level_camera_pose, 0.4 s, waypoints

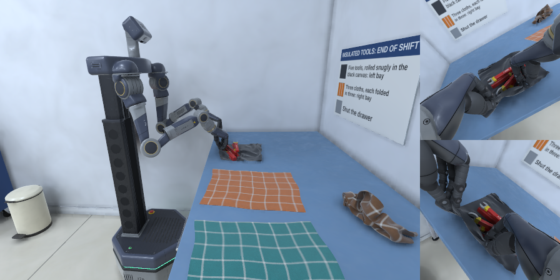R 45 423 1221, -2 98 20, 96 -3 27, 0, tips 15 40 125, 21 51 126, 4 47 126, -13 47 122, -27 49 109. L 27 374 1333, 10 96 -25, -98 14 15, 0, tips 14 -38 126, 21 -50 125, 4 -49 126, -13 -47 122, -28 -49 110. Base. Camera 1282, -1 30 95, 100 4 0
R511606555498598520596497527000t500500500i500500500m500500500r500500500l500500500 L507594583510596475402514515000t500500500i500500500m500500500r500500500l500500500 B500500500

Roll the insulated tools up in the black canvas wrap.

Rt502520492i499488495m501494497 L507593583t503477492i499512495m501507496
